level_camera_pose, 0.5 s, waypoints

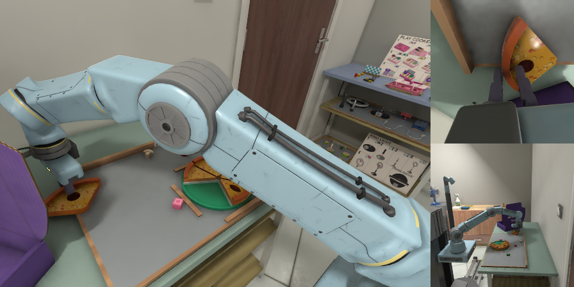R -315 399 398, 0 100 -1, 78 0 -62, 21. Base. Camera 1240, 4 55 83, 100 -8 0
R421600349500600499578500438021 B500500500

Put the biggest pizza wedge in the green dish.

R421600349500600500578500438007
